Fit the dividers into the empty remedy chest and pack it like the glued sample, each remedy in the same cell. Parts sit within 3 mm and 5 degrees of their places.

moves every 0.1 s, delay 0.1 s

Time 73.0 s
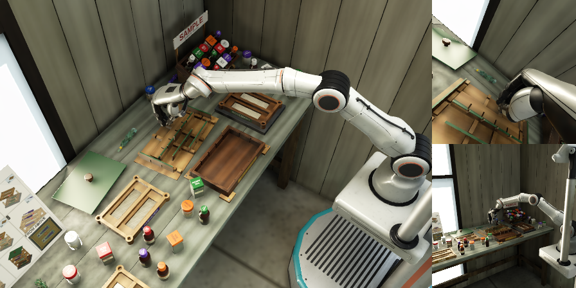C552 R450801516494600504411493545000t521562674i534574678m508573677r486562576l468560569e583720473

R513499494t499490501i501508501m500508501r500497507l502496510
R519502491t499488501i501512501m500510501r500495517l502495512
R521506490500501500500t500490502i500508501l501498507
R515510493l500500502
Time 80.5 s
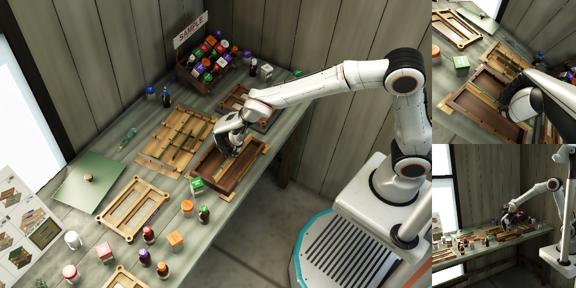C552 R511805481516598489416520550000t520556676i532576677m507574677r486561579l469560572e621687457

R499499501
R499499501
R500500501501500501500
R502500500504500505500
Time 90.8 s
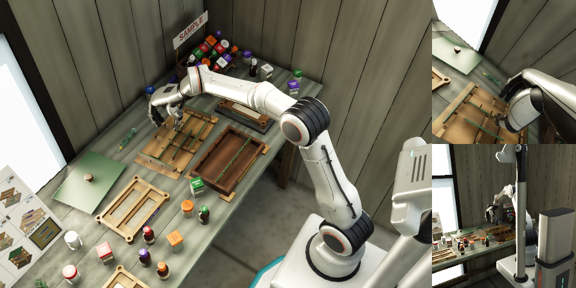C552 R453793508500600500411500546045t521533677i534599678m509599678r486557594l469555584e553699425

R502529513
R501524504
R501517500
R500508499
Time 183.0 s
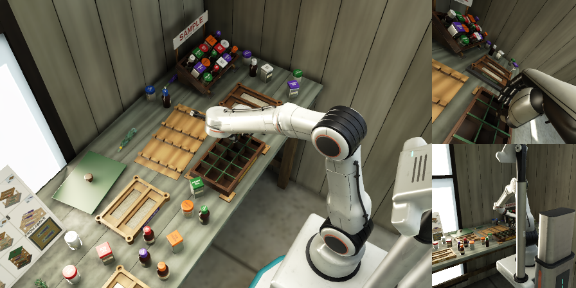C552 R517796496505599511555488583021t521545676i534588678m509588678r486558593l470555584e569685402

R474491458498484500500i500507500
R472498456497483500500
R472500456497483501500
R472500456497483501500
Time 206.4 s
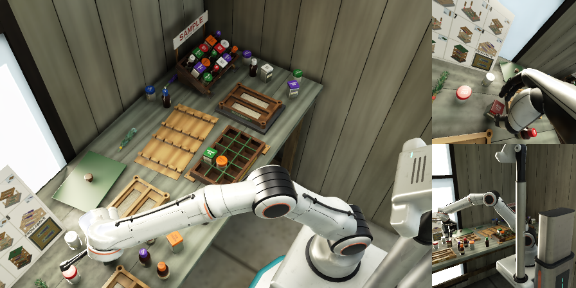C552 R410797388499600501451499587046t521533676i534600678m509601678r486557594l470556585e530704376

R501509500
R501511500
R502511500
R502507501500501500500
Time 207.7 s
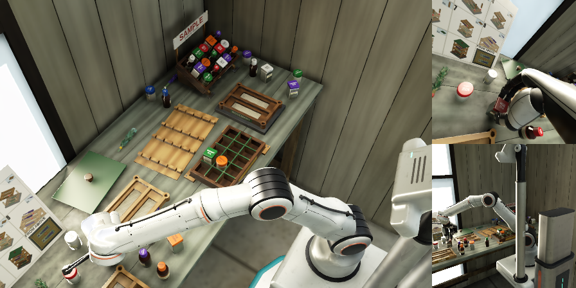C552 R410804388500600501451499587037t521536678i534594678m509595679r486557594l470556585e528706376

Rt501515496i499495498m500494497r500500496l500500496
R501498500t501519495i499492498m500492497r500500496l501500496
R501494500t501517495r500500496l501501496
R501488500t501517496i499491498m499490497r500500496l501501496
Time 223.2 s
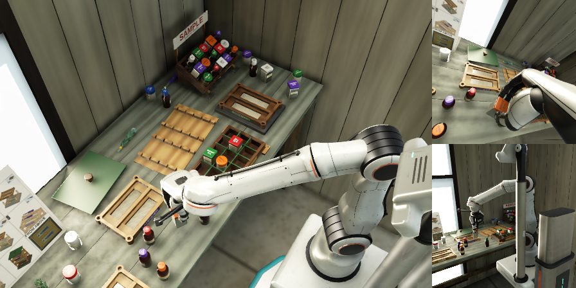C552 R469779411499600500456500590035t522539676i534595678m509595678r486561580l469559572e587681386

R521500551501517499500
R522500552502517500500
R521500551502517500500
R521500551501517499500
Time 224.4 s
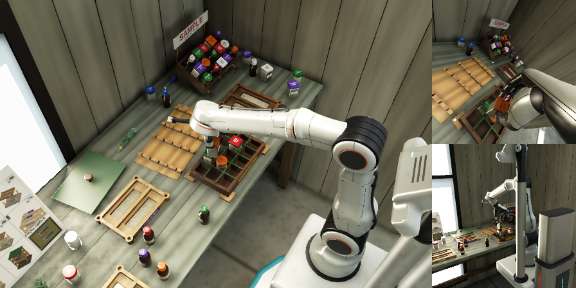C552 R496778478499600500530501596035t522539676i534595678m509595678r486561580l469559572e576682393

R519506546501515499500
R516513539502513499500
R511520524502509499500
R505524512
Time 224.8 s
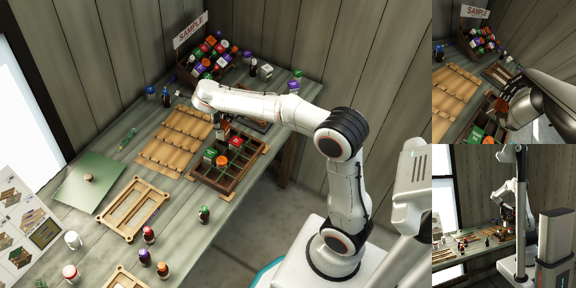C552 R504781498500600500550500586035t522539676i534595678m509595678r486561580l469559572e568685403

R502521504502501500500
R501516500
R501507499
hold
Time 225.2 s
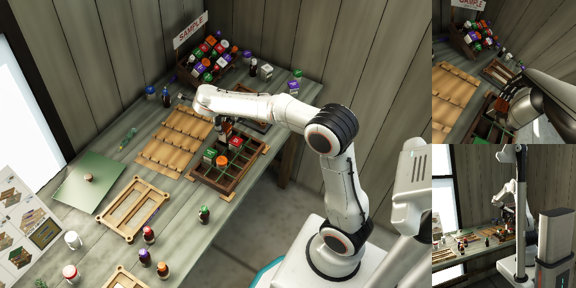C552 R506790501500600501554499584035t522539676i534595678m509595678r486561580l469559572e565687407

R501499499500500500500
hold
R501500500
R501503499500501500500
R501507498
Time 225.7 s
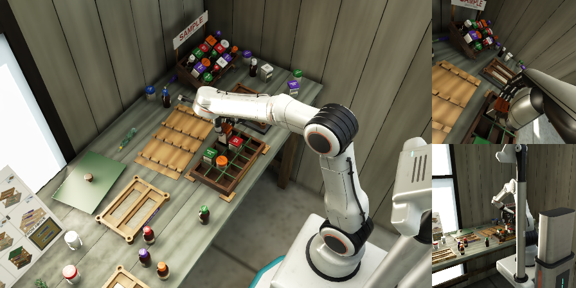C552 R506791501500600501554499584035t522539676i534595678m509595678r486561580l469559572e565687407

R500513498
R501517500500500501500
R501517500
R501514499
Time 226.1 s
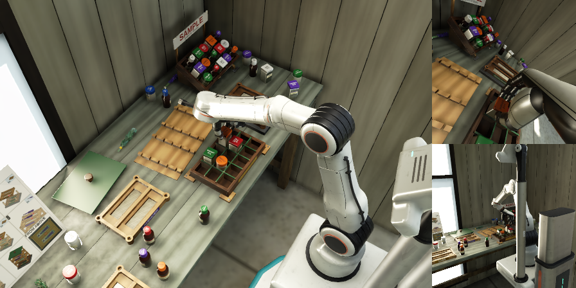C552 R505797501500600501554499584035t522539676i534595678m509595678r486561580l469559572e563688408

R501510499
R501505500
R501501500
hold
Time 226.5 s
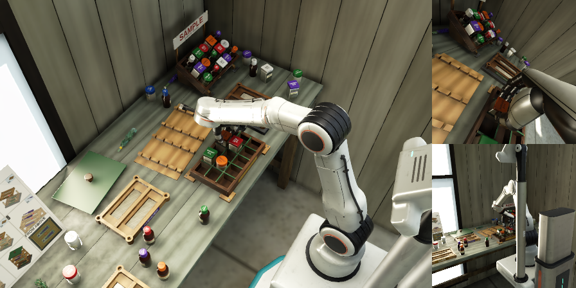C552 R506802501499600501554500584035t522539676i534595678m509595678r486561580l469559572e561689409

hold
hold
R500500499
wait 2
R501500499t501513497i499493498m500494498
Rt500504499i500498499m500498499
Rt500499500i500501500m500501500
Rt500499500i500501500m500501500
Rt500498500i500502500m500502500
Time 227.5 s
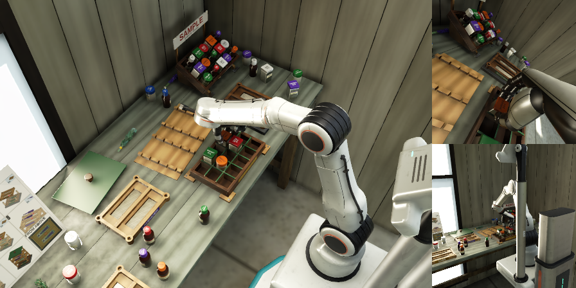C552 R505802500499600501554499584038t521537677i534597678m509597678r486561580l469559572e561689409

Rt500498500i500502500m500502500
Rt500498500i500502500m500502500
hold
R501498499t500498500i499500500m499500500r500499502l501498505
R501492499t500499500i500499500r500497509l500498505
R501485500t500497500i500501500m500502500r500498506l501497508
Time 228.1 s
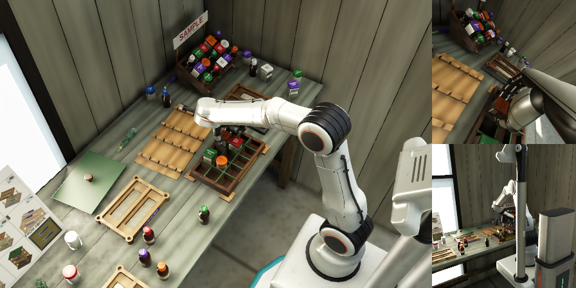C552 R506802500499600501554500584043t521535677i533599678m509599678r486560581l469558575e561689409

R503476503500499500500i500502500
R508472507500498500500r500498505l500500504
R519479517500495500500l500500503
R529491526500491500500r500498504
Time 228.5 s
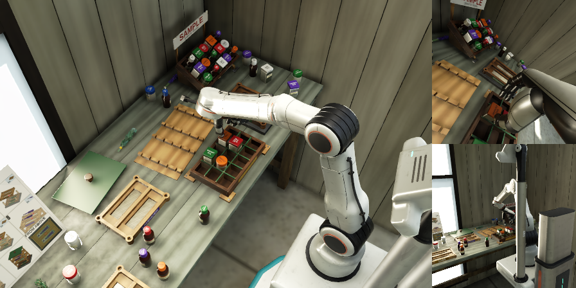C552 R508791503499600501552499585047t521532677i533600678m509601678r486557589l469556581e565687407

R537497534500489500500r500500503l501500502
R539498536500488500500r500501502l501500502
R540499537500488500500
R541499538501488500500
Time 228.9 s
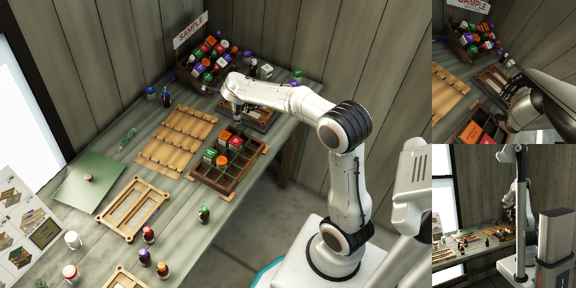C552 R524790518500600499536501593047t521532677i533601678m509601678r486557593l470556584e572685408

R541500538502488500500
R541500537502487500500
R539499536501488500500
R537498534502489500500
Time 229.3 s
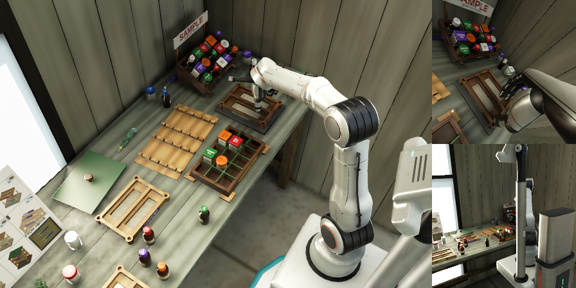C552 R541791534500600499517501598047t521532677i533601678m509601678r486557594l470556585e577686412

R535499532502490500500
R532499529502491500500
R529500527501492500500
R528499526501492501500
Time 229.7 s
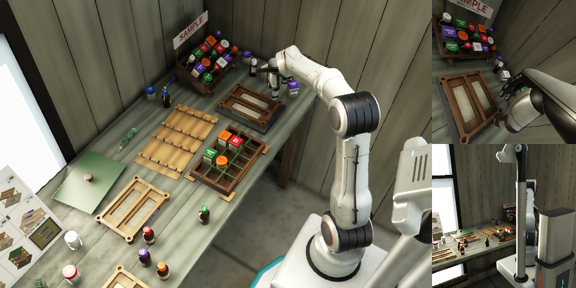C552 R556790548500600499502501600047t521532677i533601678m509601678r486557594l470556585e581688420

R528499526501492501500
R528499526502492500500
R528500526502491500500
R528501525501491500500
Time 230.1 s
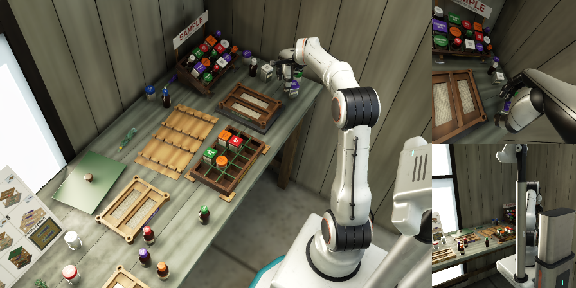C552 R568791560501600499489501599047t521532677i533601678m509601678r486557594l470556585e585692429

R526507524501492500500
R522514520501494500500
R513516511501497501500
R505514503501499501500
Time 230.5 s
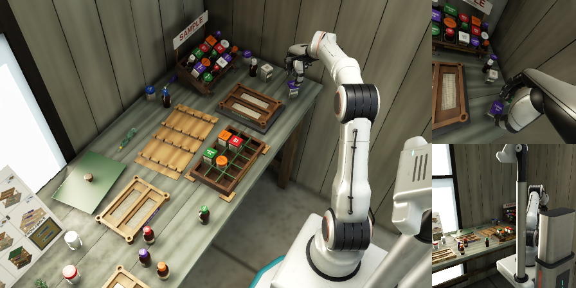C552 R579795570501600499477501597047t521532677i533601678m509601678r486557594l470556585e589699439

R501508499
hold
hold
hold
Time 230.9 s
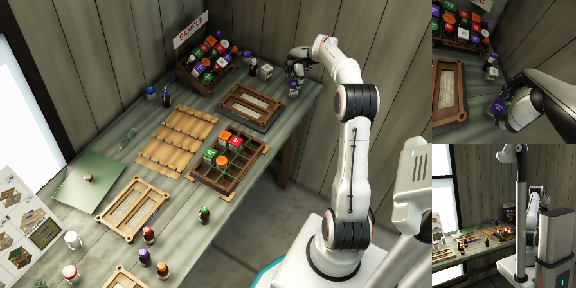C552 R579798570500600500477500597047t521532677i533601678m509601678r486557594l470556585e590700441

hold
R499498499
R499498498
hold
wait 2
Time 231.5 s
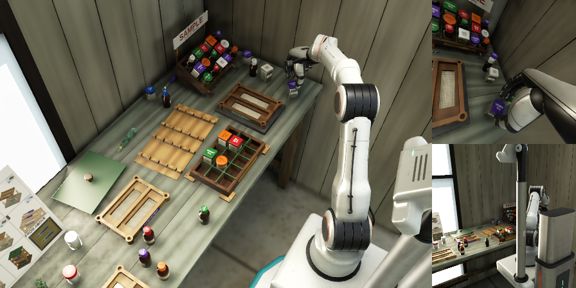C552 R579798570500600500477500597047t521532677i533601678m509601678r486557594l470556585e590700441

R500501500
R500505501500499500500
R500509500
R500511499
R500510499
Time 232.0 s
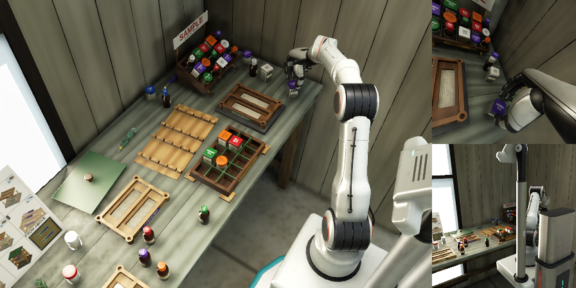C552 R579800571500600500476500597047t521532677i533601678m509601678r486557594l470556585e590701442

R500507499
hold
hold
hold
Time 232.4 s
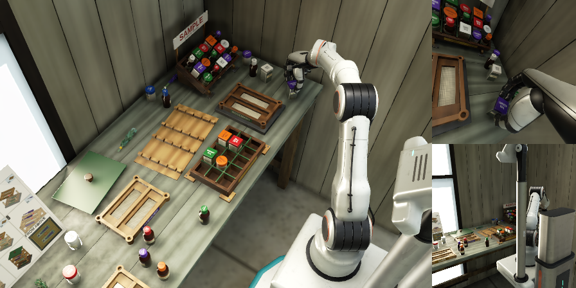C552 R579804571500600500476500597047t521532677i533601678m509601678r486557594l470556585e590702443

Rt500505500i500496500m500495500
hold
Ri500496500m500495500
Rt500504500i500496500m500495500
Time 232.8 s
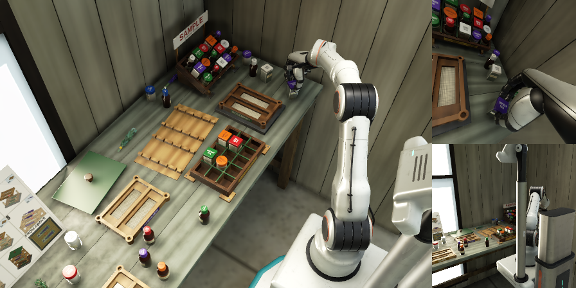C552 R579804571500600500476500597039t521536677i533597678m509597678r486557594l470556585e590702443

Rt500499500i500496500m500499500
Ri500499500m500501500
Rt500507499i500499500m500497499r500500499l500500499
Rt501515497i500496499m500493498r500500496l500500496
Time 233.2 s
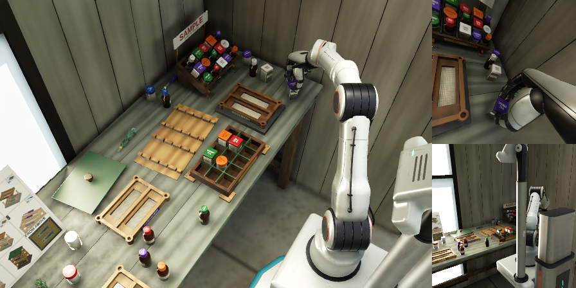C552 R579804571500600500476500597039t521535677i534595678m509596678r486557594l470556585e590702443

Rt502519496i499493498m500491497l501500496
Ri499492498r500500496l501501496
R500496499t501517496i499491498m499490497r500500496l501501496
R500492499r500500496
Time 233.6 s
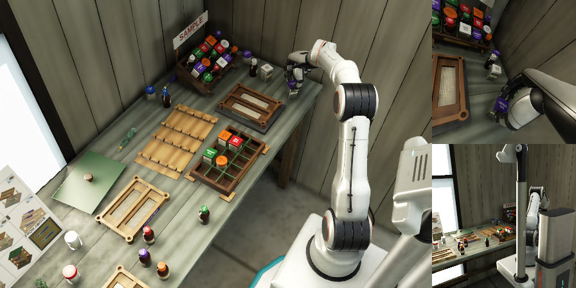C552 R579804571500600500476500597035t522539677i534595678m509595678r486557589l470556580e590702443

R500484499r500501496l501501497
R500476499i499492498r500501496l500501497
R500475499
R500481499r499501496l500501497
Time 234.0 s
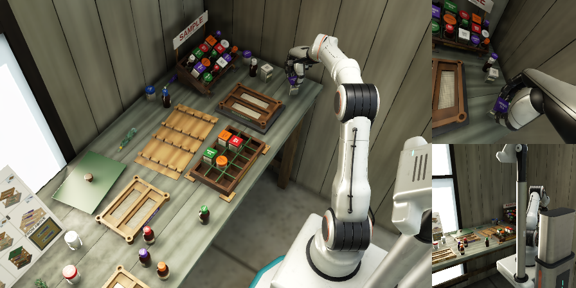C552 R579796571500600500476500597035t521538677i534594678m509594678r487558584l470558576e590700441

R500489499
hold
Rr500502499l500501499
hold
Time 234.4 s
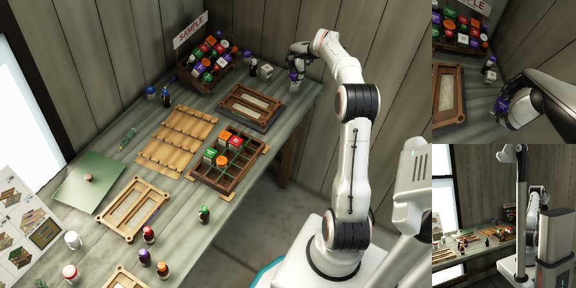C552 R579793571500600500476500597035t521538677i534594678m509594678r486558581l469559573e590700440

hold
R500492498r499502499
R499484497
R494473492500499500500
R488468484500497500500
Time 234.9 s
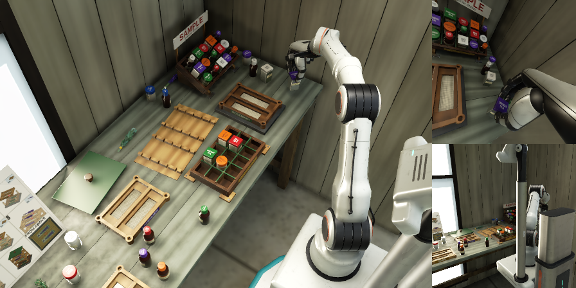C552 R579790570500600500476500597035t521538677i534594678m509594678r486561580l469560573e590699439

R480473472500495500500
R473484463500493500500
R467493458499491500500
R466497456499491500500
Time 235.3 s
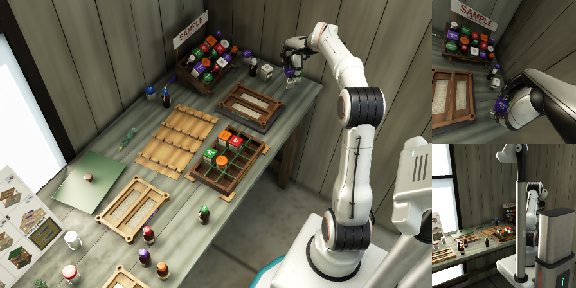C552 R570779560500600501469499595035t521538677i534594678m509594678r485561580l469560573e588692428

R466500456499491500500
R466500455499491501500
R467499455499491501500
R467499456498491500500
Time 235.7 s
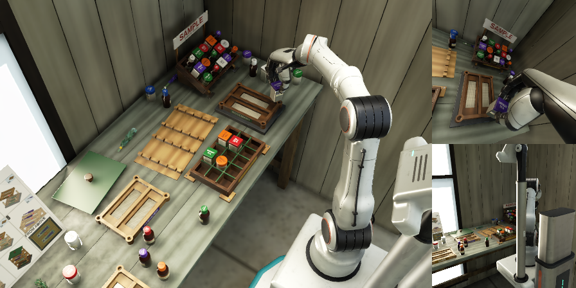C552 R555779541501600501457499590035t521538677i534594678m509594678r485561580l469560573e586685413

R466499456498491500500
R466500456499491501500
R466500456499491501500
R466500456498491501500
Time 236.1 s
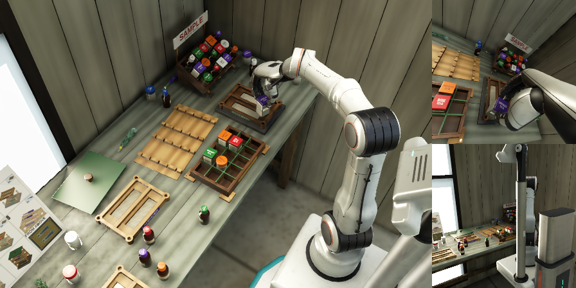C552 R540778521501600502445499583035t521538677i534594678m509594678r485561580l469560573e586682400

R467499456498492500500
R467499456499492500500
R467500457499491501500
R466500456498491501500
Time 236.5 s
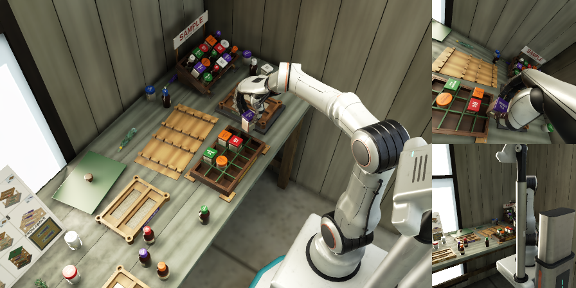C552 R526778502501600501435500576035t521538677i534594678m509594678r485561580l469560573e588681389

R466499456498491501500
R467499457499491501500
R466500457499491501500
R466501456499491501500
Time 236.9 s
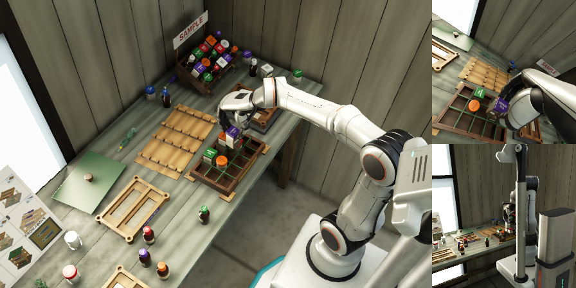C552 R511778483501600501425500566035t521538677i534594678m509594678r485561580l469560573e592681382

R470505461499492501500
R475511468499494501500
R484519479498496501500
R492524489
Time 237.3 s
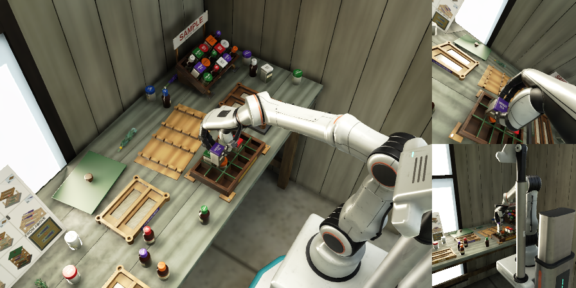C552 R497781466501600502418500557035t521538677i534594678m509594678r485561580l469560573e594681380

R497521496499499501500
R499516498
R500508500
hold
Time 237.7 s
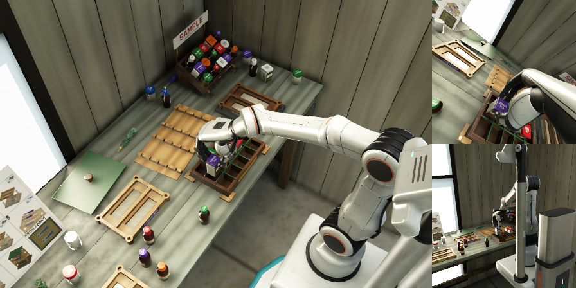C552 R495790463501600501417500555035t521538677i534594678m509594678r485561580l469560573e592681383

hold
hold
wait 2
R501500501
hold
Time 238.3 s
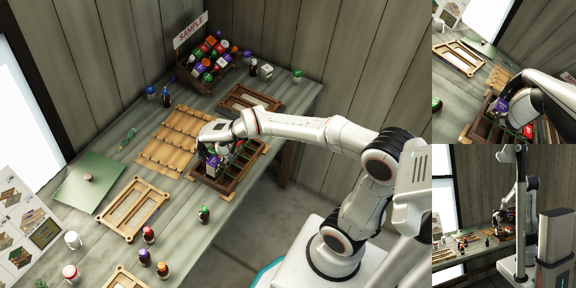C552 R495791463500600500417500555035t521538677i534594678m509594678r485561580l469560573e591681383

hold
hold
R501503500
R501507500
R501514500
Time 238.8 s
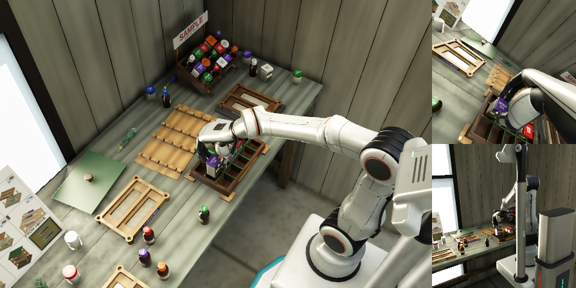C552 R495792463500600500417500555035t521538677i534594678m509594678r485561580l469560573e591681384

R501518500500501501500
R501517500
R501514500
R501510500
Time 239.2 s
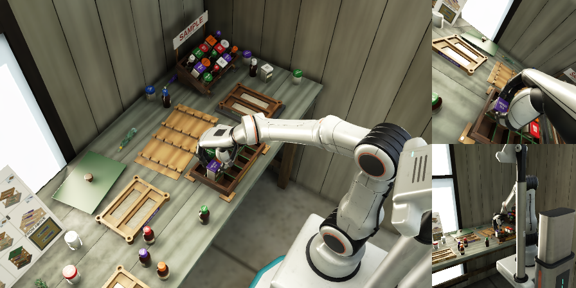C552 R495799463500600500417500556035t521538677i534594678m509594678r485561580l469560573e588681386

R501506500
hold
hold
R500500500
hold
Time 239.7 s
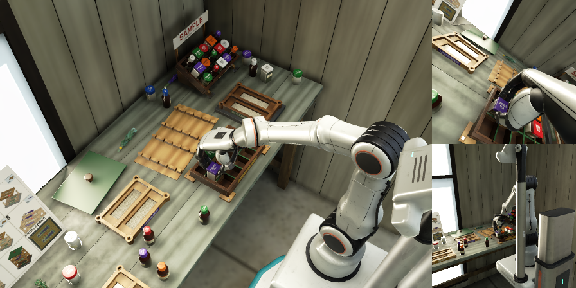C552 R495802463500600500417500556035t521538677i534594678m509594678r485561580l469560573e587681388

Rt500513497i499494498m500494498
Rt500505499i500498499m500498499
Rt500499500i500501500m500501500
Rt500499500i500501500m500501500
Rt500498500i500502500m500502500
Rt500498500i500502500m500502500
Rt500498500i500503500m500502500
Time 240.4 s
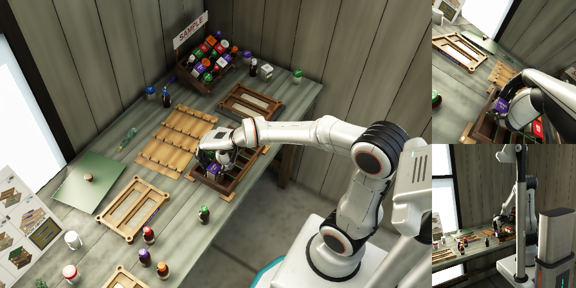C552 R495802463500600500417500556039t521536677i534596678m509597678r485561580l469560573e587681388

Ri500502500m500502500r500500501l500500501
R501498499i500501500r500500504l500500504
R501493499r500499506l501497507
R500487500t500498500i500501500m500501500r500497510l502495506
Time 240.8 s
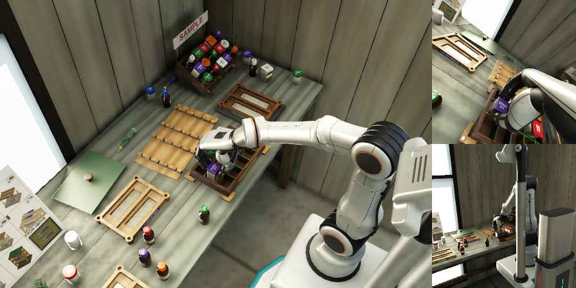C552 R495801463500600500417500556043t521534677i534599678m509599678r486561582l468559575e587681388

R498478498l501497505
R494472494t500499500r500500503l501498504
R484477486r500500503
R474489478500499500500l501500502
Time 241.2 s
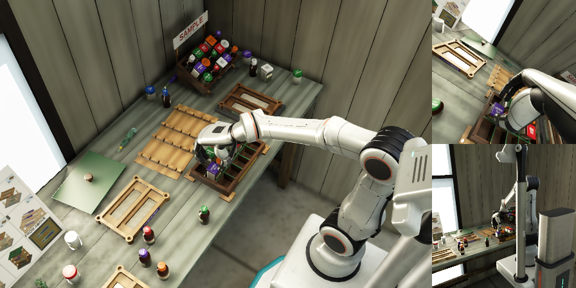C552 R493792461499600501417499556045t521533677i534600678m509600678r486559590l470555582e591681384

R467496473l500501502
R464499470499499500500r500499502
R461500467499499500500
R461500466500498500500
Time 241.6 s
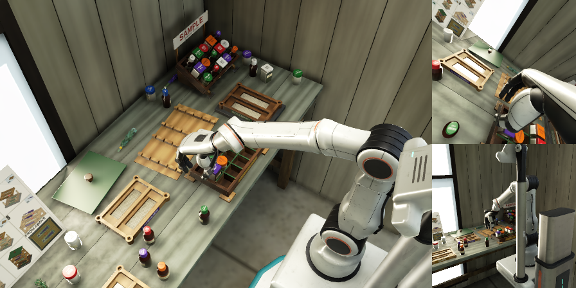C552 R478790449500600501416500555045t521533677i534600678m509600678r486557593l469555584e589681386

R461499466
R460499466
R460500466499499501500
R460500466499498501500
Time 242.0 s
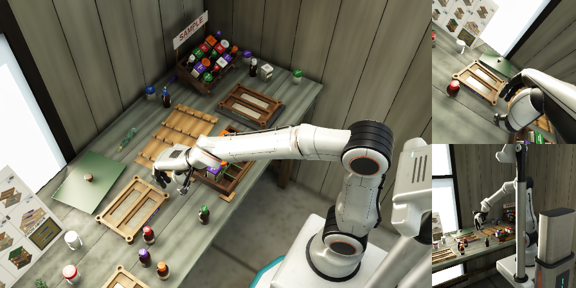C552 R460790434501600501416500554045t521533677i534600678m509600678r486557594l469555585e580681389

R461500466
R461499466499499501500
R460499466499498502500
R461499467
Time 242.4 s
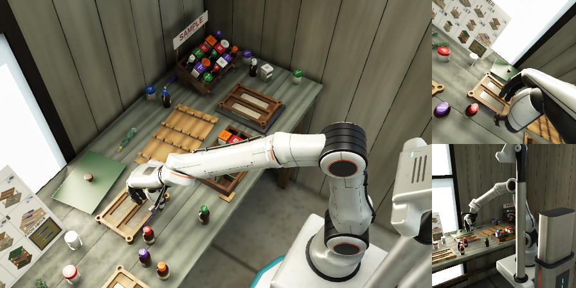C552 R442790419501600501415500552045t521533677i534600678m509600678r486557594l469555585e568684390

R462499467500499501500
R461499467500498501500
R461499467
R461499467
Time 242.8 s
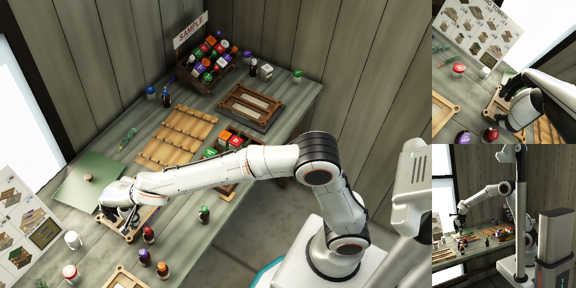C552 R424790403501600501413500550045t521533677i534600678m509600678r486557594l469555585e553688387

R461499467499498501500
R461499467
R461498467
R461499467500499502500
